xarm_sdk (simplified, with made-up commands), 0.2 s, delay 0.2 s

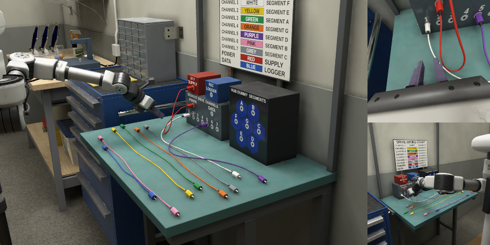R 725 411 69, 65 29 -70, 41 -91 -1, 23. Base. Camera 569 -1188 563, 15 94 -32, 98 -17 -4
arm.set_servo_cartesian([725.1, 410.8, 69.4, -179.5, -45.3, 23.8])
arm.set_gripper_position(176)
base.move(0.0, 0.0, 0.0)

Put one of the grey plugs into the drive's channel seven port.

arm.set_servo_cartesian([699.1, 403.4, 87.6, -179.5, -45.5, 40.7])
